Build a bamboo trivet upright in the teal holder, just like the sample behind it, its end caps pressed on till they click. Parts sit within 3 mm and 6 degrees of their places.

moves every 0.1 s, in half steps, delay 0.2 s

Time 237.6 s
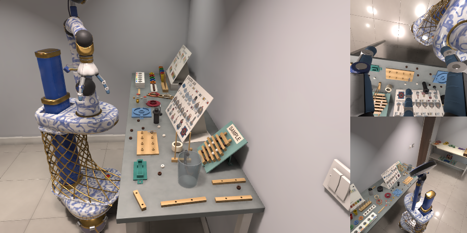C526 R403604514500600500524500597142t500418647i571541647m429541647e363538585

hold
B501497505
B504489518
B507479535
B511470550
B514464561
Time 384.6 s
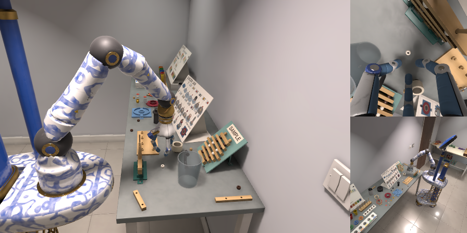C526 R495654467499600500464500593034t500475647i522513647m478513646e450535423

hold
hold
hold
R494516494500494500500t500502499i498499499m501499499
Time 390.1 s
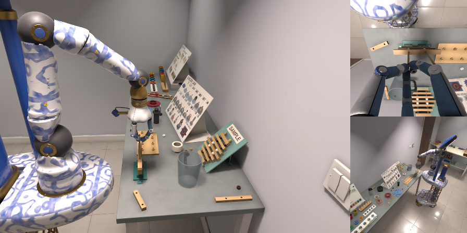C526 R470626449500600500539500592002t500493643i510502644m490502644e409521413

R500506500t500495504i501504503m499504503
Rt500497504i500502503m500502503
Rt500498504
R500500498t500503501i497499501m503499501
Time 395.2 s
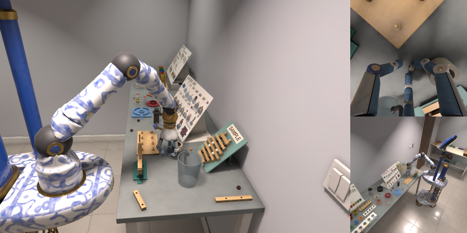C526 R499670487500600500593501537030t500476647i520511647m480512646e460550441

hold
Rt500505500i496498500m504498500
R500504500500500500500
Rt500505500
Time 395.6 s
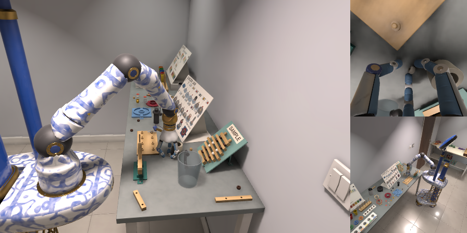C526 R499671487500600500593500537031t500476647i520511646m479512647e461551442

Rt500501500i499500500m501499500
Rt500504499i495497498m505497498
Rt500505498i493496497m507496497
Rt500505498
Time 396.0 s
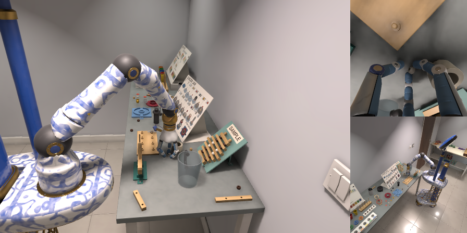C526 R499671487500600500593500537022t500481646i516509646m483510646e461551442

Rt500504499m505497498
hold
Rt500501500
hold
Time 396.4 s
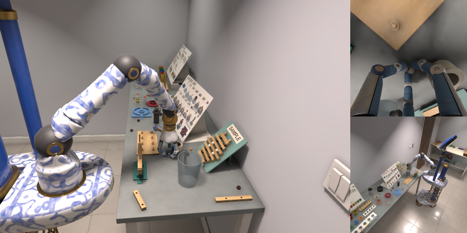C526 R499672487500600500593500537015t500486645i514506645m485507645e461551442

Rt500496502i501503502m500502502
R498494498
R498482498i501504502
R500468496i500503501m500502501
R498454492
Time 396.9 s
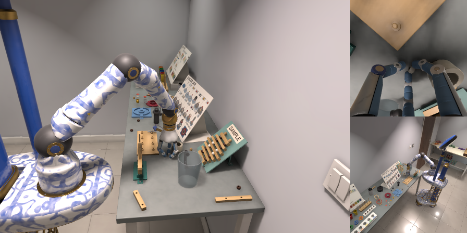C526 R499671486500600500593500537019t500484646i516508647m484509647e461551442

R496462490
Rm501500500
R500496498i499499500m501499499
hold
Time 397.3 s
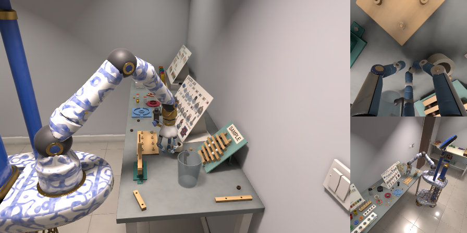C526 R499663485500600500593500537020t500483647i516510647m484510648e458546439

hold
Ri499499499m501499499
hold
Ri499499499
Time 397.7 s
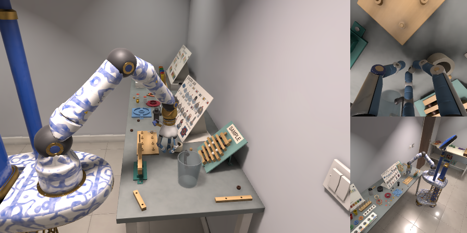C526 R499663485500600500593500537020t500483647i516510648m484509647e458546439

hold
R498500498
R494496482504506502500
R490492464508512502500i498500499
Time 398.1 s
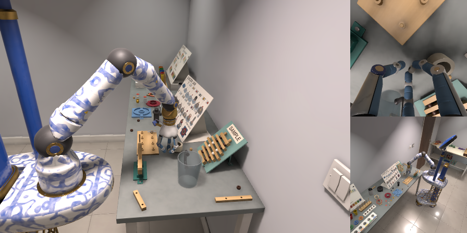C526 R499663485500600500593500537019t500483647i516509647m485509647e458546439

R486490448512518504500
R482488442514524508500
R484488444514526510500m502500500
R486490450514526510500
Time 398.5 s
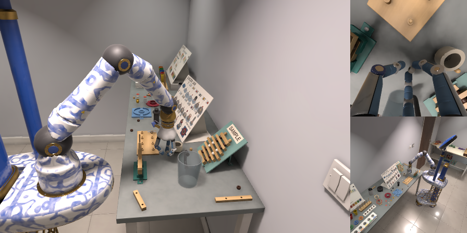C526 R496662477498600507596500527019t500483647i515509646m484509647e456542433

R488492456514526512500
R488494458514526512500
R490494460514526512500
R490494464514526514500
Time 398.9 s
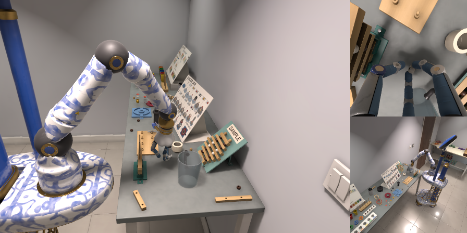C526 R493659466493598519600506506019t500483647i515509646m485509647e454537419

R492496466514526514500
R494496468512526516500m502499499
R496496468512524516500
R496498468512524516500
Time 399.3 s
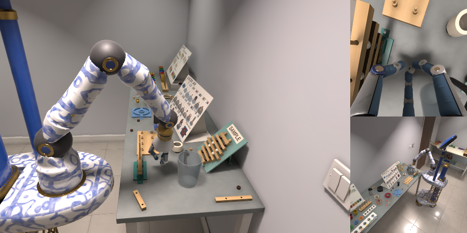C526 R491658459488594531598516488019t500483647i515509646m485509647e454536410

R496498470512524516500m502500499
R496498472512524518500
R496500472512524518500
R498500472512524518500m502500499
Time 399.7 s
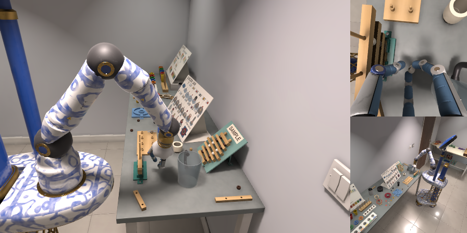C526 R490657453484590541592529473019t500483647i515509646m485509647e455537402

R498500472512524520500
R500500472510522520500
R502500474510522522500
R500502474510522522500
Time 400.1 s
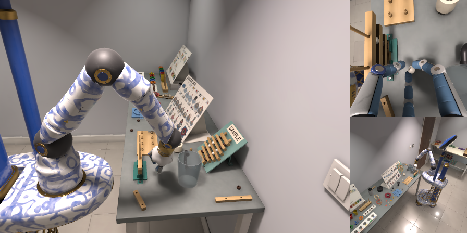C526 R489657448480584551582542462019t500483647i515509646m485509646e456539397

R500502472510520522500
R502502472510520522500i498499500
R504504474510520524500
R504506474510520524500
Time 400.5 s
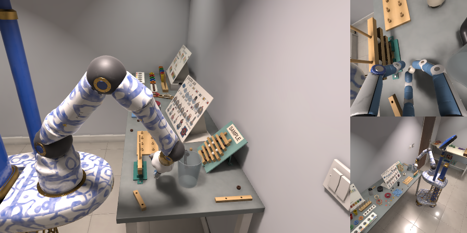C526 R489657442476575561566559453019t500483647i515509647m485509646e459543389

R504506472508518524500
R506506470508518524500i498500499e516528466
R508508470508518526500
R510510468508518526500
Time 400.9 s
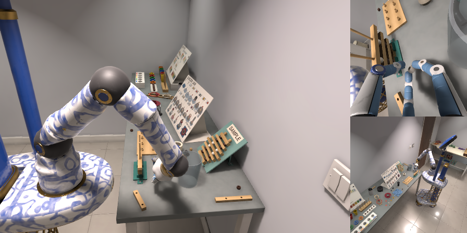C526 R490658438473568569550571450018t500483647i515508647m485509646e461547385

R512512466508516526500m501500500
R514514464508514526500
R518516462506512520500
R518518464504508514500
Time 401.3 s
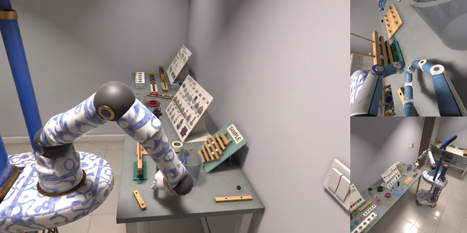C526 R492660431470557576529582450019t500483647i515508647m485509647e465554378

R512518478i498501499
R504518494
R500518502
R498518502m502500499
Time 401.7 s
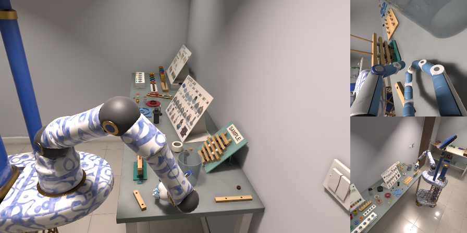C526 R495664425469552579519585451019t500483647i515509646m484509647e469562374

R500516502
R500516502
R500514498
R502508496t500497500i501501500m500501500
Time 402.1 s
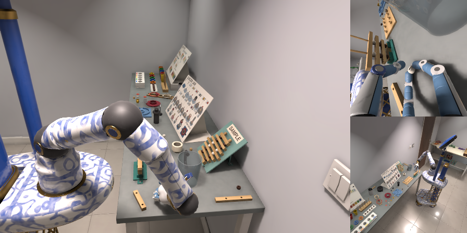C526 R495668425469553579520585451019t500483647i515509646m485509647e470565373

R502504496t500496500i502502500m499502500
Ri503502500m498502500
hold
Ri502500500m498500500
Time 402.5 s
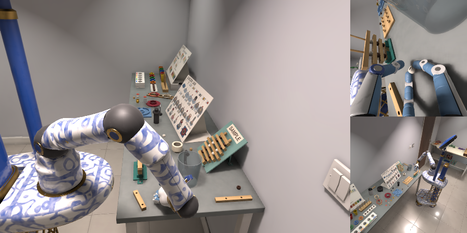C526 R495670425469553579520585451024t500480647i517511646m484510647e471566373

Rm498500500
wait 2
R504488490
R508478480
R510472472
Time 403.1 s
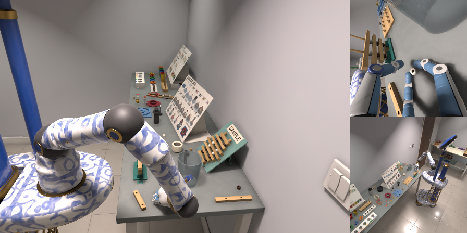C526 R495670425469553579520585451026t500479647i518511646m482510646e471566373

R510468470
R514462468
R516458468t500497500i503501500m497502500
R512464476498496492500t500496500i504502500m496502500
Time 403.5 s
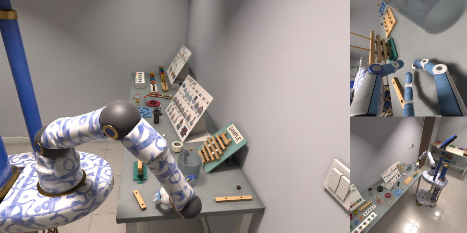C526 R497664420469553579520585451026t500479647i518511646m482511646e469564372

R506472488498490482500t500496500
R504476498498480470500
R504478502496472458500
R502482504494464450500
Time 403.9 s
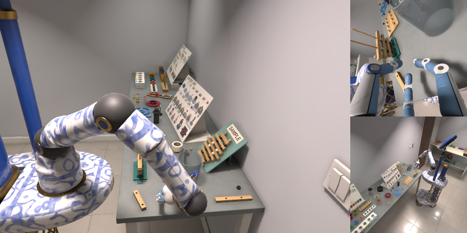C526 R499657415470556578527583451033t500476647i521512646m479512646e466559372

R500484506494460450500
R500488508494458452500
R500490508492456452500
R498490508492454454500
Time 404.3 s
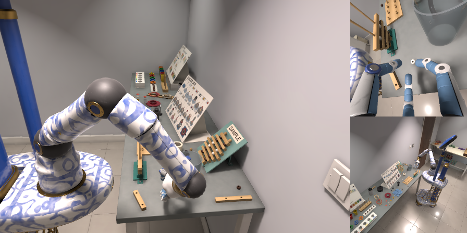C526 R500653415473568568563566459035t500475647i522513646m478513646e460551376

R498490510490452456500
R498494512490452458500
R498496512490450460500
R498496512488448462500
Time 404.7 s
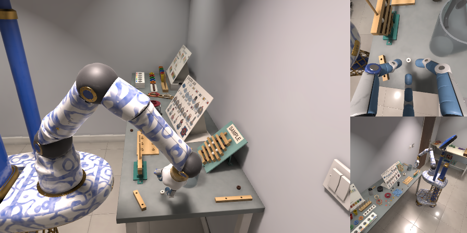C526 R500651417479582553593533485035t500475647i522513646m478513646e454542381

R498496512486448464500
R496498514486446468500e480482520
R496500514486446470500
R498502512484446472500
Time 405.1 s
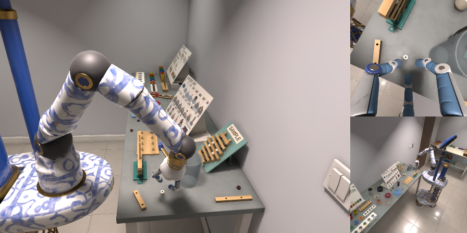C526 R500651418485590540598510516035t500475647i522513646m478513646e450538385

R496504512482446476500
R498506512482446480500
R496508510484448482500
R496510510484450484500
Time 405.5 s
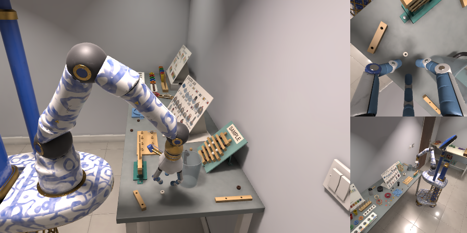C526 R499652421491597524585495553035t500475647i522513646m478513646e447535390

R496512508484452486500
R496516508484456488500
R494518506484460490500
R496522506488470494500
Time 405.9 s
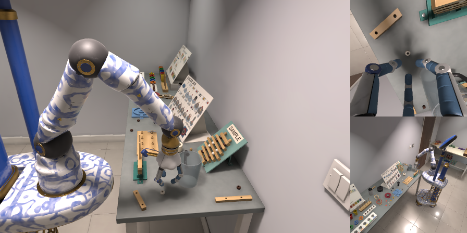C526 R499654423497600508555495583035t500475647i522513646m478513646e447533397

R496524504492480496500
R496516502
hold
hold
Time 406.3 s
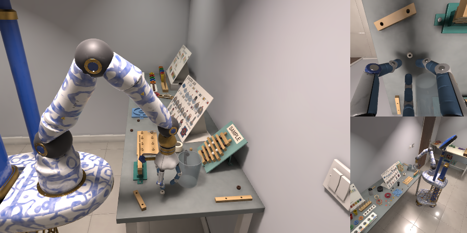C526 R498659423500600501537500593035t500475647i522513646m478513646e450534399

hold
R494518502t500503500i498499500m502499500
R488536502t500503499i497498499m503498499
R488546502t500506498i492496497m508496497
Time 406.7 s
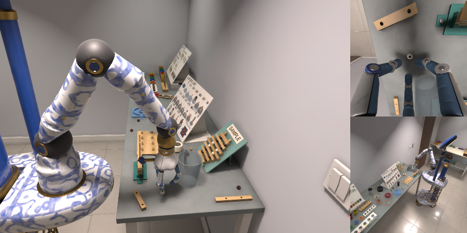C526 R497660424500600500537499593035t500475647i522513646m478513646e450535400

R490544502t500501500i499500500m501500500
R494536502t500502499i497499499m503499499
R498528502t500498501i502501502m498501502
R500516500t500501500i498499500m502499500
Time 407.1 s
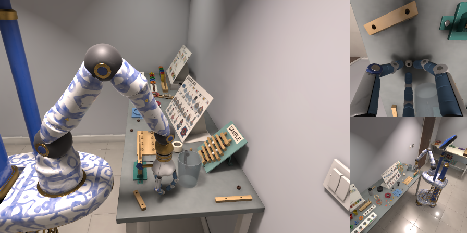C526 R495668424500600500537500593024t500479645i517510645m483510645e455537401

Rt500504499i494497498m506497498
Rt500507498i491495496m509495496
Rm508495496
Rt500505499i494496498m506496498
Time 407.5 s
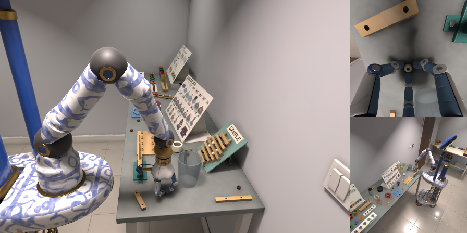C526 R495671424500600500537500593020t500481645i515509645m485509645e457539402

Rt500505499
hold
Ri495497498
Rt500506498m505497497
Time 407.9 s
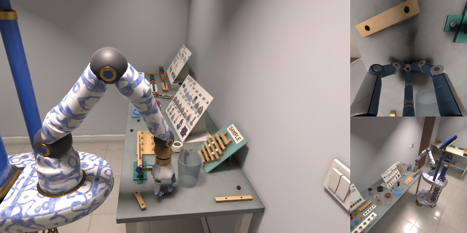C526 R495671424500600500537500593013t500483645i512507644m489507644e457539402

R500492502
R500472502500500500500
R496440506
R490408514
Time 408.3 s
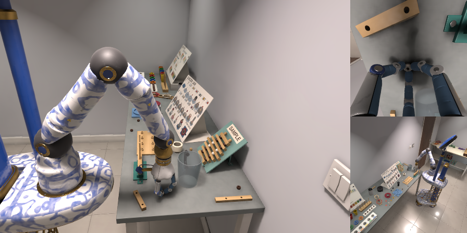C526 R495670424500600500537500593012t500484645i511507644m489507644e455538402

R482388528
R474380544
R464378556
R456382564
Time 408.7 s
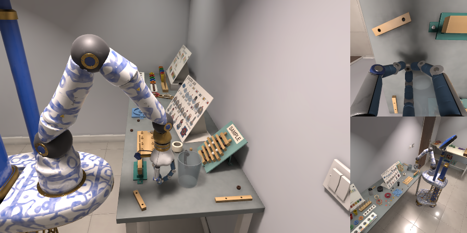C526 R493654427501600500537500593012t500484645i511507644m489507644e443530402

R442394566
R428414566i495495497m504496498
R422444558
R432476540
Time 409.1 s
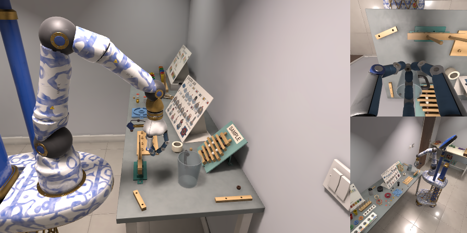C526 R485630440501600500537500593012t500484645i511507644m489507644e422523410

R458494520
R482500508
hold
hold
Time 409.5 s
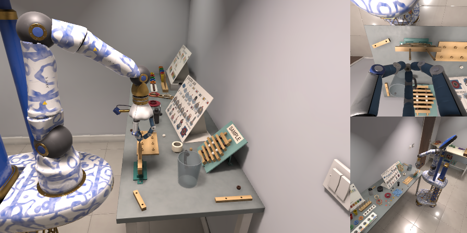C526 R471622449501600500537500593012t500484645i511507644m489507644e406521415

hold
hold
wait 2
R494512500
R490524502
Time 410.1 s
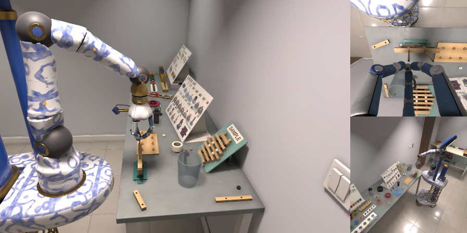C526 R471622449500600500537500593012t500484645i511507644m489507644e407521415

R492524502
R500516500
R502510500
R500508500
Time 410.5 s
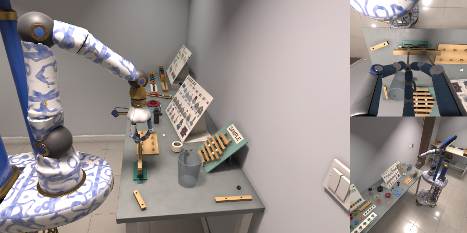C526 R469626449500600500537500593012t500484645i511507644m489507644e408521415

hold
hold
hold
R500514500
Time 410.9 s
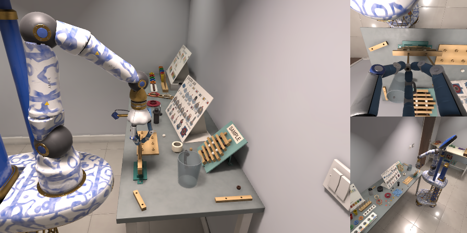C526 R470628449500600500537500593012t500484645i511507644m489507644e409522415

R500530500
R502544500
R502550500
R500554498
